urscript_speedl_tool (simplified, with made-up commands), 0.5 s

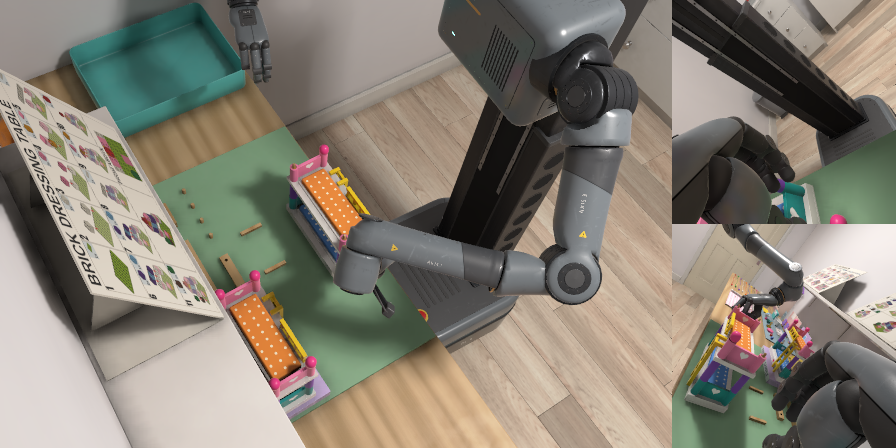R -91 1167 1049, 7 94 -33, 20 -34 -92, 22, tips 17 28 123, 25 66 124, 6 66 124, -13 40 66. L 149 1283 641, -17 97 16, -65 1 -76, 34, tips 17 -22 123, 26 -71 124, 6 -72 124, -13 -40 67. Base. Camera 1415, 5 86 50, 100 -6 0

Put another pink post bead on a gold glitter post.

right: speedl(in_tool([0.000, 0.000, 0.000, 0.00, 0.00, 0.00]), a=5)
right: rq_move(196)
right: set_thumb([0.000, 0.000, 0.000])
right: set_index([0.000, 0.000, 0.000])
right: set_middle([0.000, 0.000, 0.000])
right: set_ring([0.000, 0.000, 0.000])
left: speedl(in_tool([0.020, 0.001, 0.062, 0.02, -0.03, 0.08]), a=5)
left: rq_move(164)
left: set_thumb([0.000, 0.000, 0.000])
left: set_index([0.000, 0.000, 0.000])
left: set_middle([0.000, 0.000, 0.000])
left: set_ring([0.000, 0.000, 0.000])
set_base([0.000, 0.000, 0.000])
